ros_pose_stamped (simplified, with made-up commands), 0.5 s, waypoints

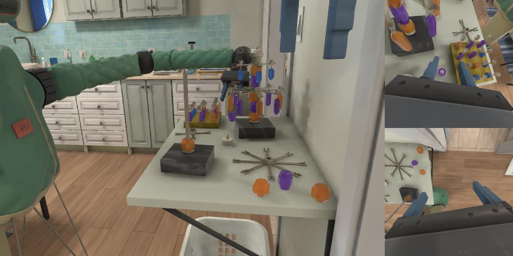R 731 -446 326, 0 0 -100, 0 -100 0, 110. L 791 273 96, -40 -58 -71, -83 56 2, 47. Base. Camera 552 -799 345, 8 94 -32, 99 -9 -4
right_pose: {position: {x: 0.7312, y: -0.4463, z: 0.3257}, orientation: {x: -1.000, y: 0.000, z: 0.001, w: 0.000}}
right_gripper: {position: 0.1100}
left_pose: {position: {x: 0.7915, y: 0.2725, z: 0.0959}, orientation: {x: 0.436, y: -0.815, z: 0.172, w: 0.340}}
left_gripper: {position: 0.0465}
base: {forward: 0.0000, left: 0.0000, turn_left: 0.000}

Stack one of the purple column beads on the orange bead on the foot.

right_pose: {position: {x: 0.7309, y: -0.4464, z: 0.3260}, orientation: {x: -1.000, y: 0.000, z: 0.000, w: 0.000}}
left_pose: {position: {x: 0.8052, y: 0.2783, z: 0.0652}, orientation: {x: 0.412, y: -0.823, z: 0.174, w: 0.351}}
base: {forward: -0.0001, left: -0.0002, turn_left: 0.000}
